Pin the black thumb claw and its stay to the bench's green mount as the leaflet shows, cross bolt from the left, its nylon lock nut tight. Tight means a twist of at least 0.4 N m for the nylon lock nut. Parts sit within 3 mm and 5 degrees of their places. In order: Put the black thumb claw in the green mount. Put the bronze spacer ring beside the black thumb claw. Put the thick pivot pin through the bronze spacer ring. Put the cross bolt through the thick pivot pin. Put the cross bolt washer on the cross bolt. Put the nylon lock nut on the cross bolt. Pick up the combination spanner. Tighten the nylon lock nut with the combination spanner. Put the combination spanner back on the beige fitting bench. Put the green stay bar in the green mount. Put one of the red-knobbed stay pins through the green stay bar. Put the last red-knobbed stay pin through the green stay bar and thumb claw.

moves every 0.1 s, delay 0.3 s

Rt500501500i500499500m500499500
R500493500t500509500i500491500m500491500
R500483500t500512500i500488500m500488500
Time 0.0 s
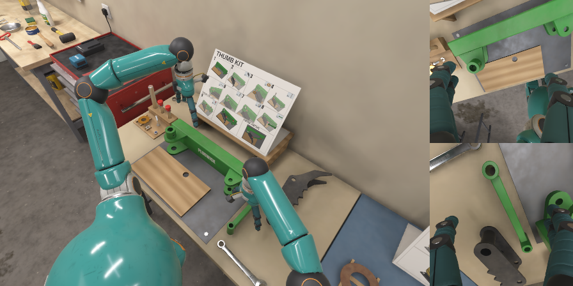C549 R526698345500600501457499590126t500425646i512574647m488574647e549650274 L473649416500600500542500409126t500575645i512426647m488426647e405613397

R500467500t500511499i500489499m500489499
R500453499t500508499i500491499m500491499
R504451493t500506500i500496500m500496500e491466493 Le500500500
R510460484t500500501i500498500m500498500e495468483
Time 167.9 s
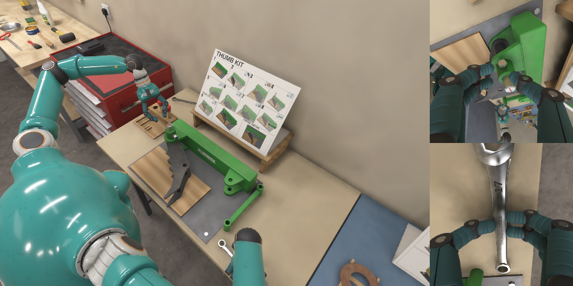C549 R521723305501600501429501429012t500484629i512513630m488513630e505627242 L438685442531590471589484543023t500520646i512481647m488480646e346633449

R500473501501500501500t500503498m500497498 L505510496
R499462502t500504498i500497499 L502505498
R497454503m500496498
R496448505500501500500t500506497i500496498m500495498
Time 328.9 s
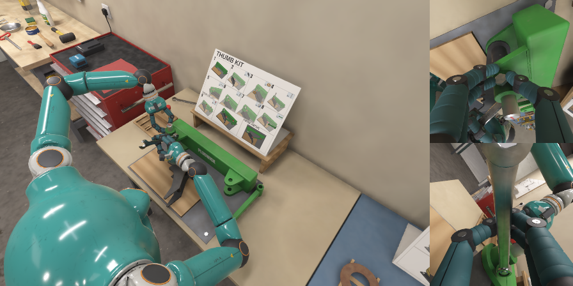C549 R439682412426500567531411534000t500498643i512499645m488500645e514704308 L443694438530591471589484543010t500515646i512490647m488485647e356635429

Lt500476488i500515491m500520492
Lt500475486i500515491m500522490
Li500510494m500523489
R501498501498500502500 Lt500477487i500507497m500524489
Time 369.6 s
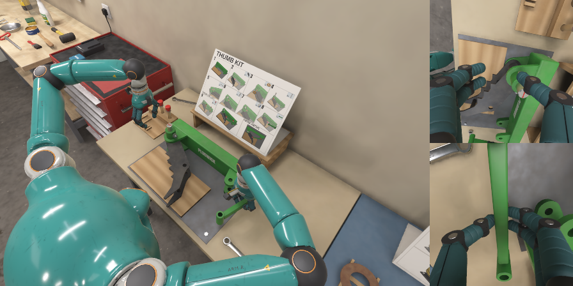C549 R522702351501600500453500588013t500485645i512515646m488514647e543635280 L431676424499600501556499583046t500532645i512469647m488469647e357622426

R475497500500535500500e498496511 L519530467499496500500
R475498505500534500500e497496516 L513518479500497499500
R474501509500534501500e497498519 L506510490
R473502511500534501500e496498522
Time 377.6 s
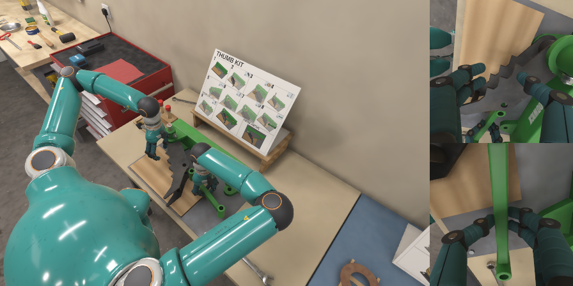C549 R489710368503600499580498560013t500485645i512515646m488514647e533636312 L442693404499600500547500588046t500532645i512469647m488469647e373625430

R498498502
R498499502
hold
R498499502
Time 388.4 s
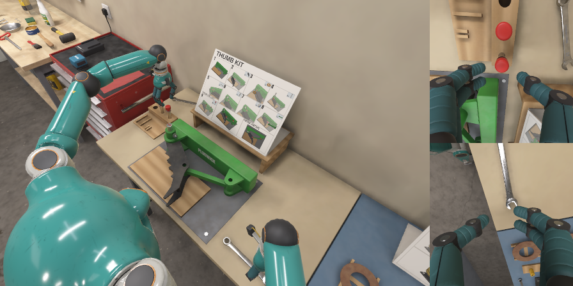C549 R533687291500600500579499561036t500473646i512526647m488527646e517624217 L439686478499600500568500573046t500532645i512469647m488469647e381632431

hold
L500502500
L501513500
L501525501500501501500
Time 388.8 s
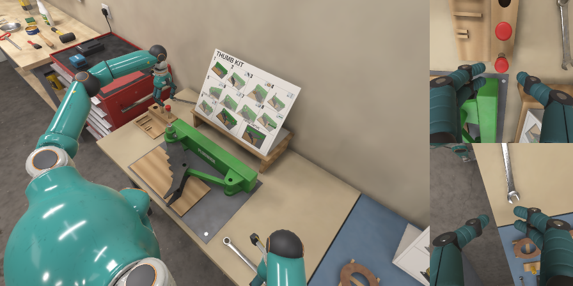C549 R534687289501600500579499561036t500473646i512526647m488527646e516624216 L439686478499600500568500573046t500532645i512469647m488469647e381632431

L500526500
L500520500
L500510500
hold
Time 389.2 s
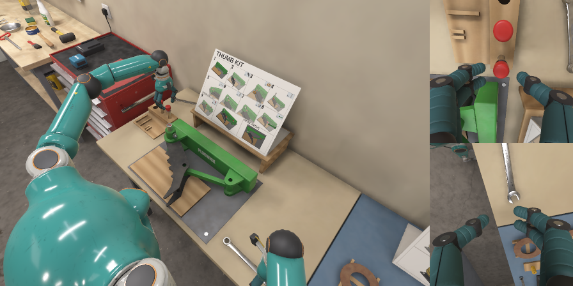C549 R534687289501600500579499561036t500473646i512526647m488527646e516624216 L439695478498600500569501573046t500532645i512469647m488469647e381635432

L500500500
hold
Lt500497500i500505500m500504500
Lt500496500m500505500
Lt500496500i500505500m500505500
Lt500496500i500505500m500505500
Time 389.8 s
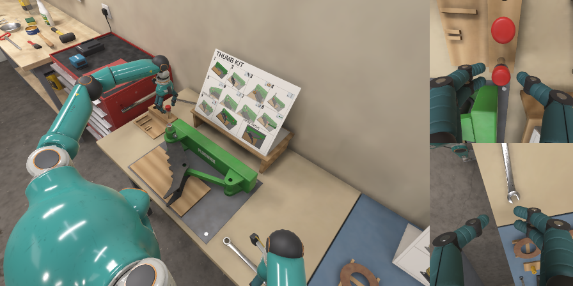C549 R534687289501600500579499561036t500473646i512526647m488527646e516624216 L439697478499600500569501573045t500532645i512469647m488469647e381637432

Lt500496500i500505500m500505500
Lt500496500i500505500m500505500
Lt500496500i500505500m500505500
Lt500496500i500505500m500505500
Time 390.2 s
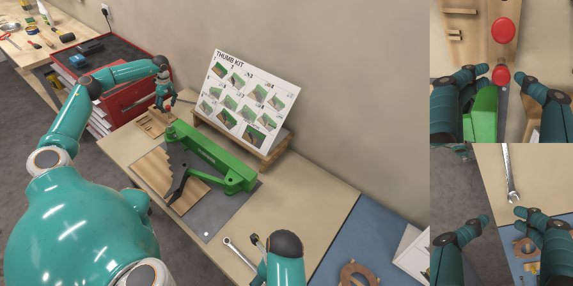C549 R534687289501600500579499561036t500473646i512526647m488527646e516624216 L439697478499600500569501573034t500526645i512476647m488475647e381637432

Lt500496500i500505500m500505500
Lt500496500i500505500m500505500
Lt500501500i500501500m500505500
Lt500496499i500504499m500503499
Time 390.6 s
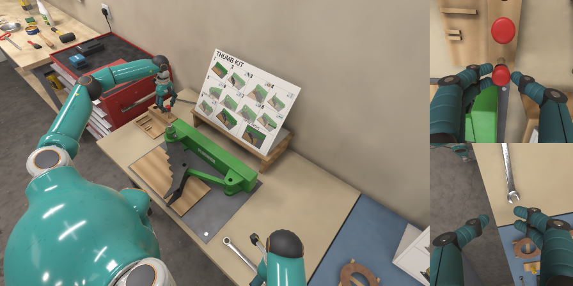C549 R534687289501600500579499561036t500473646i512526647m488527646e516624216 L439697478499600500569501573023t500522645i512481647m488481647e381637432

Lt500485494i500512495m500510496
Lt500475489i500518492m500516493
Lt500481492i500514494m500513494
Lt500481492i500515494m500514494
Li500516494
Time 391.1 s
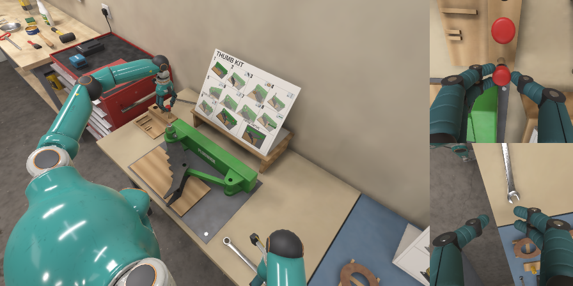C549 R534687289501600500579499561036t500473646i512526647m488527646e516624216 L439697478499600500569501573019t500520645i512484646m488484646e381637432

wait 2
L500496500
L500490500
L499480498
L498472493
L496467482t500478491i500518493m500516494
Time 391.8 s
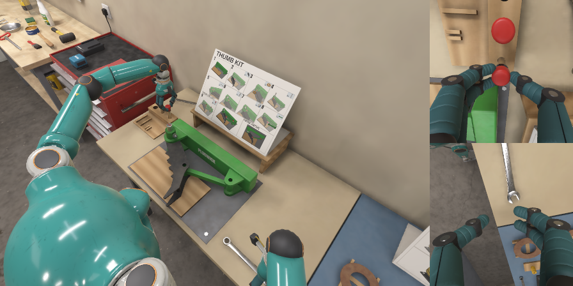C549 R534687289501600500579499561036t500473646i512526647m488527646e516624216 L439695478499600500569501573018t500519645i512484646m488485646e381636432

L494465471t500476489i500520492m500518493
L491467460500499500500t500474488i500521491m500519492
L490470451t500475488
L489474445
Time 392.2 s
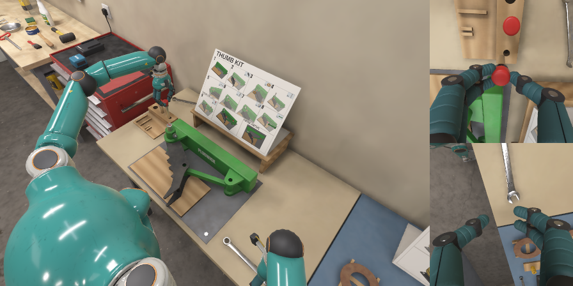C549 R534687289501600500579499561036t500473646i512526647m488527646e516624216 L438682471499600500569501573017t500519645i512484647m488485646e375629431

L491479443m500520491
L495484442499500500500
L502488443
L515493446e510489498
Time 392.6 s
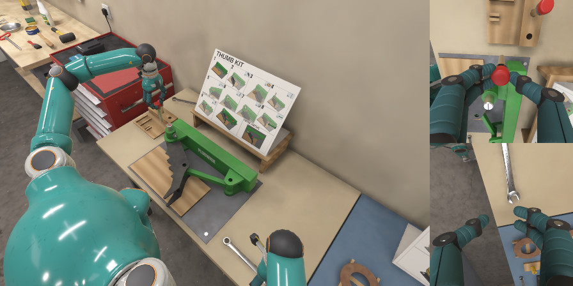C549 R534687289501600500579499561036t500473646i512526647m488527646e516624216 L434670447499600501568500573017t500518645i512484647m488485646e363623428

L527496449
L537498453
L544499456
L547500456
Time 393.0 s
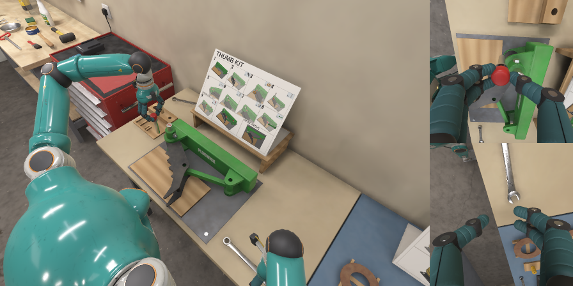C549 R534687289501600500579499561036t500473646i512526647m488527646e516624216 L439667424499600501568500573017t500518645i512484647m488485646e366619427

L547500456e553492492
L546500457e552492487
L546500458e552495484
L544501463499500499500e549498482
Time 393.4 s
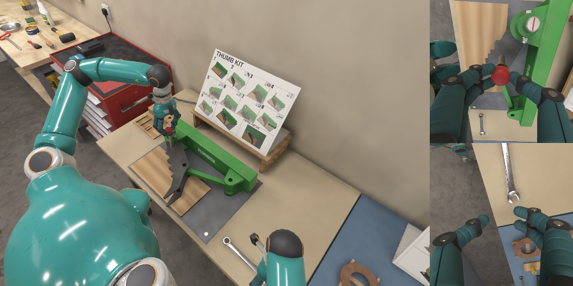C549 R534687289501600500579499561036t500473646i512526647m488527646e516624216 L459667405499600500568501573017t500518645i512484647m488485646e389616426

L542503469e544500481
L540502477e540500479
L538504483
L538504486
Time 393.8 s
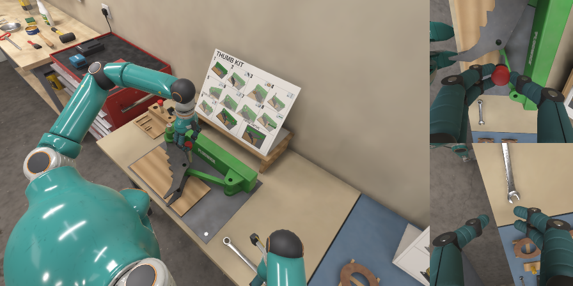C549 R534687289501600500579499561036t500473646i512526647m488527646e516624216 L479667388499600499568501573017t500518645i512484647m488485646e411614418

L538505487
L536505487
L534505488
L530505490
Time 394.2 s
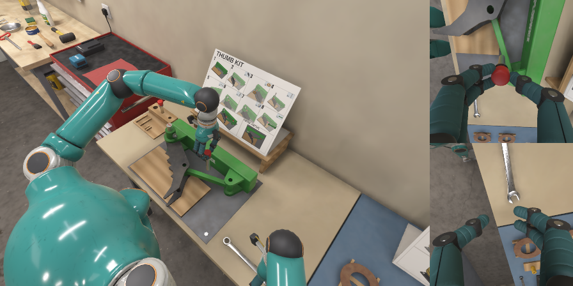C549 R534687289501600500579499561036t500473646i512526647m488527646e516624216 L496669382499600499568501573017t500518645i512484647m488485646e427616408

L524506491
L517506493
L512506496
L507504498
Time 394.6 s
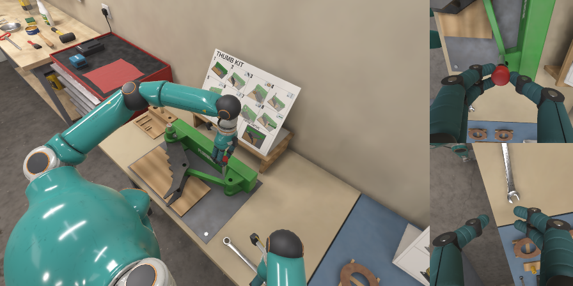C549 R534687289501600500579499561036t500473646i512526647m488527646e516624216 L509672377499600499568501573017t500518645i512484647m488485646e438620397

L504503498
hold
hold
hold
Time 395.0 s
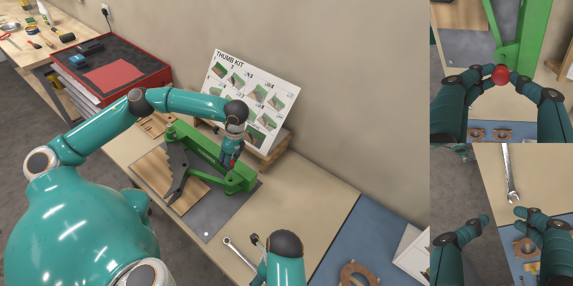C549 R534687289501600500579499561036t500473646i512526647m488527646e516624216 L513674376499600499568501573017t500518645i512484647m488485646e441621394

L500501501
L500502501
L500503501
L500503501
L500504501
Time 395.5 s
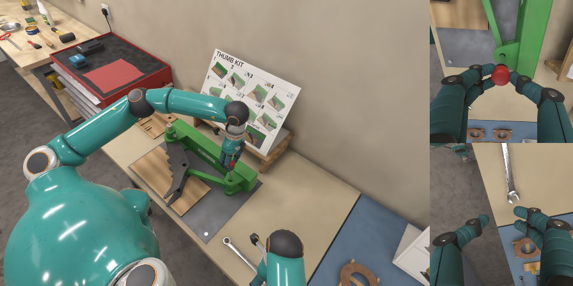C549 R534687289501600500579499561036t500473646i512526647m488527646e516624216 L513675376499600500568501573017t500518645i512484647m488485646e441622394

L500504500
L500504500
L500504500
L500505500
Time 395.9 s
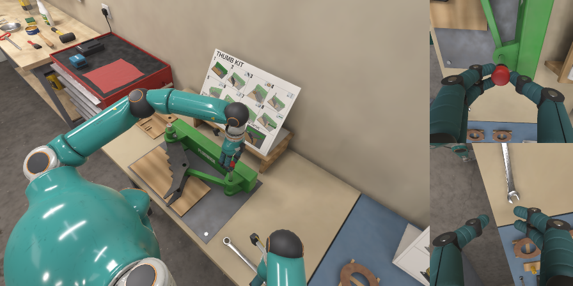C549 R534687289501600500579499561036t500473646i512526647m488527646e516624216 L513677376499600500568501573017t500518645i512484647m488485646e441623395

L500505500
L500505500
L500504500
L500504500
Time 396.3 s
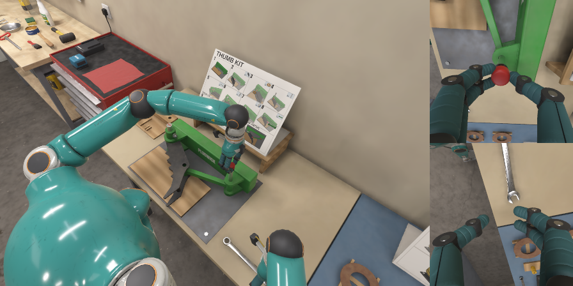C549 R534687289501600500579499561036t500473646i512526647m488527646e516624216 L513679376499600500568501573017t500518645i512484647m488485646e441624395

L500504500
hold
L500501500
hold
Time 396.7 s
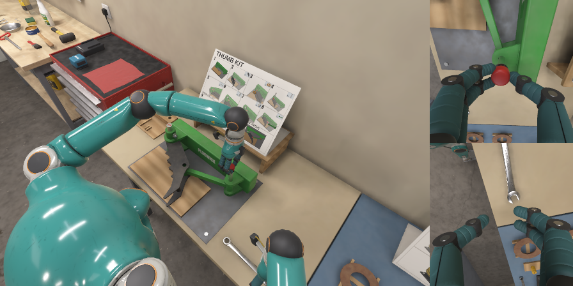C549 R534687289501600500579499561036t500473646i512526647m488527646e516624216 L513681376499600500568501573017t500518645i512484647m488485646e441625395

hold
L500500500
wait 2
L500502500
L500506500500500501500
L501511500
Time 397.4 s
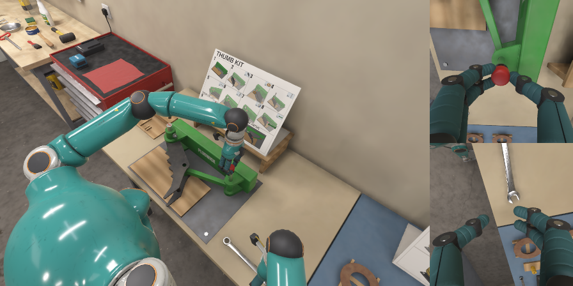C549 R534687289501600500579499561036t500473646i512526647m488527646e516624216 L513681376499600499568501573017t500518645i512484647m488485646e441625396

L501514500500500501500
L501515500
L501515500500500501500
L500514499
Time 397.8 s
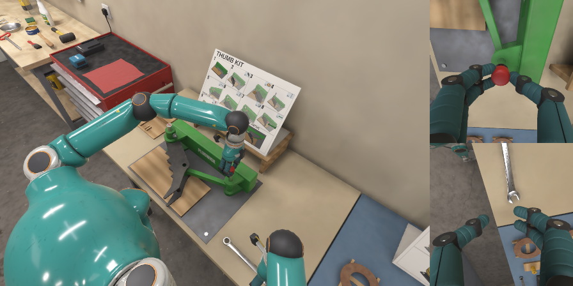C549 R534687289501600500579499561036t500473646i512526647m488527646e516624216 L514686376498600499568502573017t500518645i512484647m488485646e442627395

L500511499
L500509500
L500507500
L500506500
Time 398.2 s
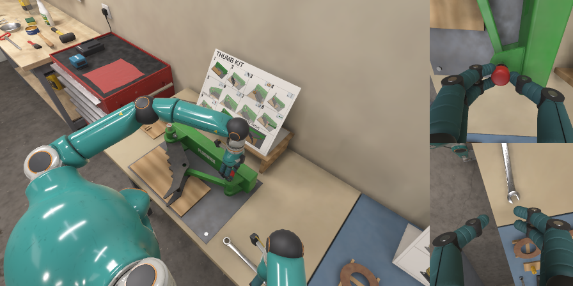C549 R534687289501600500579499561036t500473646i512526647m488527646e516624216 L514692376497600499568502573017t500518645i512484647m488485646e443631396

L500505500
L500504500
L500502500
hold
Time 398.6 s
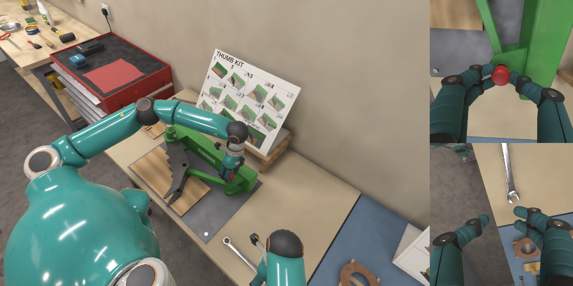C549 R534687289501600500579499561036t500473646i512526647m488527646e516624216 L514695376497600499568502573017t500518645i512484647m488485646e443632396

hold
L500501500t500487495i500512496m500510496
Lt500499500i500501500m500501500
Lt500501500i500499500m500499500
Lt500502500i500497500m500497500
Lt500503500i500496500m500496500
Lt500508500i500490500m500490500
Lt500512500i500488500m500487500
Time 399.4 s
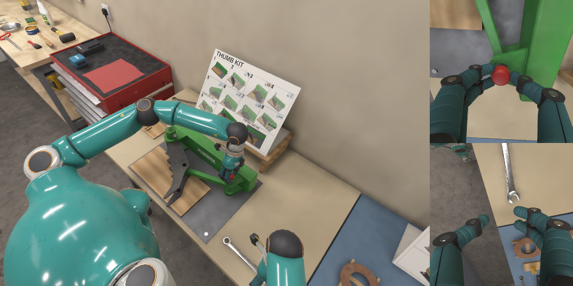C549 R534687289501600500579499561036t500473646i512526647m488527646e516624216 L514696376497600499568502573021t500521645i512482647m488483647e443633396

L500499500t500508500m500490500
hold
hold
hold
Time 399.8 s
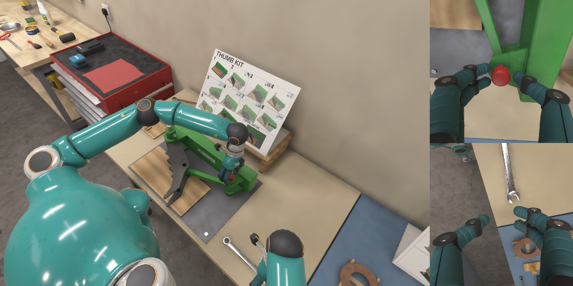C549 R534687289501600500579499561036t500473646i512526647m488527646e516624216 L514696376497600499568502573041t500530645i512472647m488472647e443633396

hold
L500495500
L499488500
L494480504
L485473509
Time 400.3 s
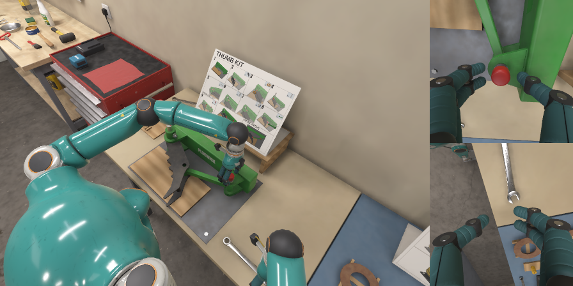C549 R534687289501600500579499561036t500473646i512526647m488527646e516624216 L514696376497600499568502573046t500532645i512469647m488469647e443632396

L472469517500500499500
L462468524
L456469530500500499500
L454472533
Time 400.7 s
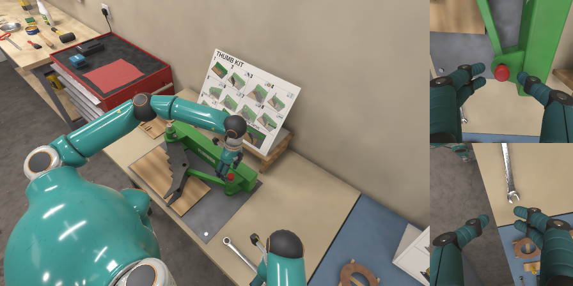C549 R534687289501600501579499561036t500473646i512526647m488527646e516624216 L509686379498600500568502573046t500532645i512469647m488469647e437625402

L455479538500500500500
L457487543
L458493548
L459495549e454498518
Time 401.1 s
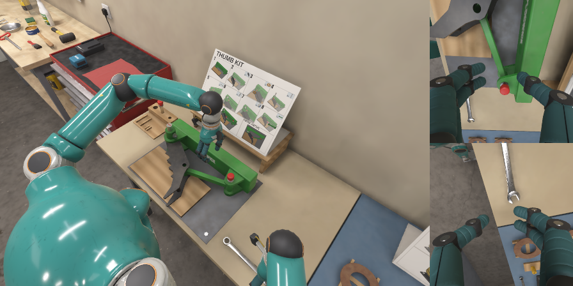C549 R534687289501600501579499561036t500473646i512526647m488527646e516624216 L490673392500600500568500573046t500532645i512469647m488469647e416618416

L459495549
L458495549
L458496549
L460496549
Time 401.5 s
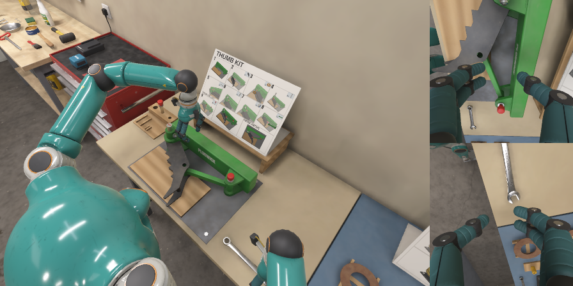C549 R534687289501600501579499561036t500473646i512526647m488527646e516624216 L471670413500600500568500573046t500532645i512469647m488469647e395618425

L464500549
L469505548
L475511547
L479516547
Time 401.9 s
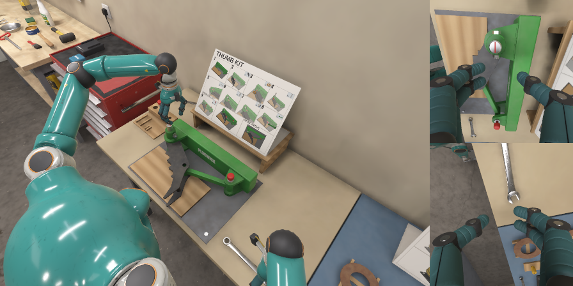C549 R534687289501600501579499561036t500473646i512526647m488527646e516624216 L453668434500600500568500573046t500532645i512469647m488469647e378620428

L482518546
L482518546e498507502
L482517545
L482517545
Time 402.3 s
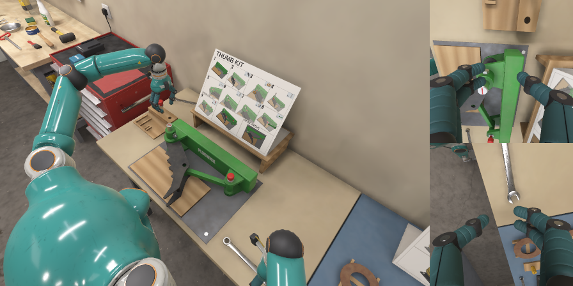C549 R534687289501600500579499561036t500473646i512526647m488527646e516624216 L442673455500600499568501573046t500532645i512469647m488469647e373625430

L482519545500500501500
L483517544
L487513534
L491509522
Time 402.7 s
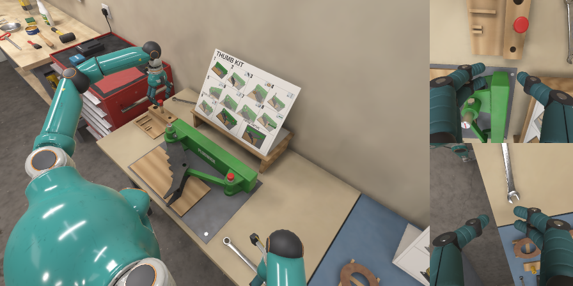C549 R534687289501600500579499561036t500473646i512526647m488527646e516624216 L434681475499600499568501573046t500532645i512469647m488469647e376630431

L496504511
hold
hold
hold
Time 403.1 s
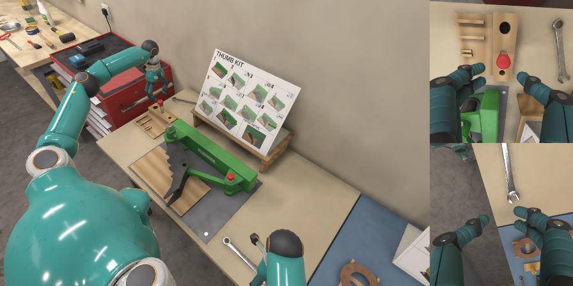C549 R534687289501600500579499561036t500473646i512526647m488527646e516624216 L428686488499600499568502573046t500532645i512469647m488469647e381633432

L500513500501500500500
L500525499
L500527499
L501519500
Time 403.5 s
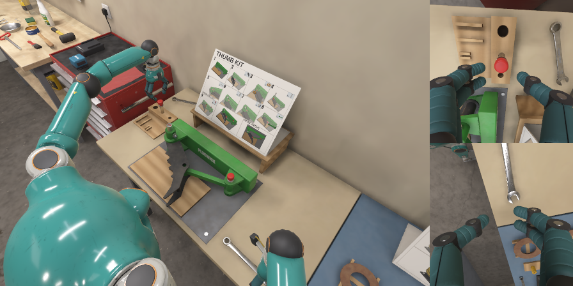C549 R534687289501600500579499561036t500473646i512526647m488527646e516624216 L428687488499600500568501573046t500532645i512469647m488469647e381634432

L501511500501501500500
hold
hold
hold
